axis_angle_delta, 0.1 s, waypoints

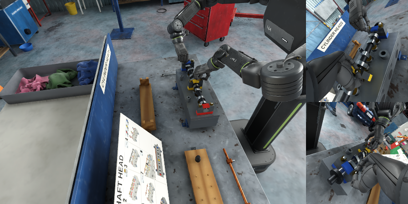R 499 -174 182, 0 0 -100, -27 96 0, 3, tips 15 27 90, 16 49 91, 5 36 59, -8 34 53, -18 33 48. L 447 2 180, 0 0 -100, -86 51 0, 3, tips 14 -27 90, 15 -49 91, 5 -37 60, -8 -34 54, -18 -33 48. Base. Camera 710 673 773, 0 -68 -73, -99 9 -9

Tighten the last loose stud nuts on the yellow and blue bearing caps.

right position: 0.0 -0.2 0.0; rotation: -0.01 0.00 -1.00 41.3; gripper: 0.0; thumb: 0.2 1.4 -0.8; index: 0.3 -1.5 -0.9; middle: 0.0 0.0 -0.3; ring: 0.0 0.0 -0.2; little: 0.1 0.0 -0.3
left position: -0.1 -0.1 0.0; rotation: 0.00 0.01 -1.00 41.3; gripper: 0.0; thumb: 0.3 -1.7 -0.9; index: 0.3 1.7 -1.0; middle: 0.0 0.0 -0.4; ring: 0.0 0.0 -0.3; little: 0.1 0.0 -0.2
base: 0.0 0.0 0.0
